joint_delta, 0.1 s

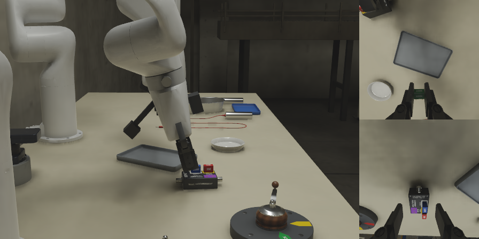R joints 67 1 -27 149 -28 20 -113, 380 -72 69, 26 0 -97, 2 100 0, 60. L joints 70 -18 -36 149 -14 47 -62, 349 136 131, 0 0 -100, -96 29 0, 19. Camera 280 -922 349, 10 97 -23, 100 -10 0

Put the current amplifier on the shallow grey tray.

R496535501503497464509500 L500500500500500500500481
